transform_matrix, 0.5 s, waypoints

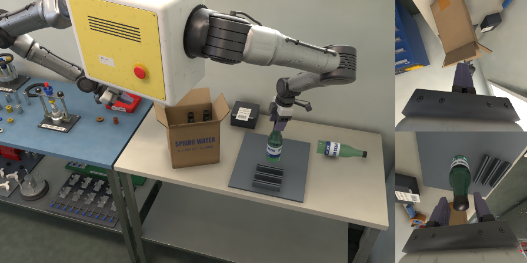R 446 -268 1069, -10 12 -99, -78 -63 0, 50. L 187 258 1169, 41 -70 -58, 89 16 44, 0. Base. Camera -701 -592 2039, 64 39 -66, 50 -87 -3
right matrix: 0.618 -0.780 -0.098 0.446 -0.770 -0.626 0.123 -0.268 -0.157 -0.001 -0.988 1.069; gripper: 0.050
left matrix: 0.218 0.885 0.410 0.187 0.692 0.156 -0.704 0.258 -0.688 0.438 -0.579 1.169; gripper: 0.000
base: 0.000 0.000 0.000

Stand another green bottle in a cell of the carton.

right matrix: 0.618 -0.780 -0.097 0.446 -0.771 -0.625 0.122 -0.268 -0.156 -0.001 -0.988 1.070; gripper: 0.000
